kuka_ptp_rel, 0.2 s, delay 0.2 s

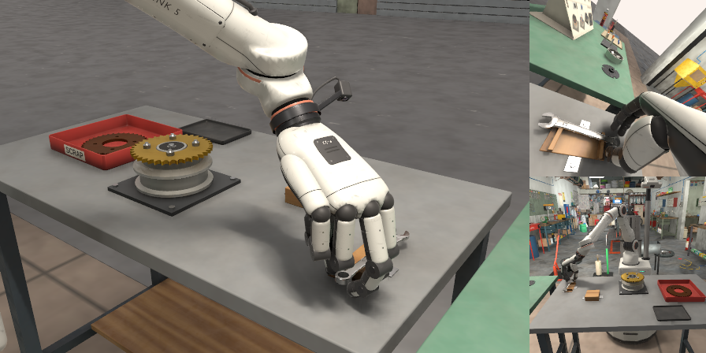R joints 32 24 101 -65 61 84, 506 -429 31, -1 -3 -100, -22 -97 3, 33, tips 22 39 177, 34 93 178, 9 93 178, -14 57 94, -30 55 85. Torso joints 409. Base. Camera 18 -751 409, 66 64 -39, 69 -73 -1

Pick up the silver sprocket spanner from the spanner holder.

GRIP(30.5)
SET_thumb({thumb_x 0.1, thumb_y 2.8, thumb_z 0.0})
SET_index({index_x 0.2, index_y -3.8, index_z -0.2})
SET_middle({middle_x 0.0, middle_y -2.9, middle_z 0.0})
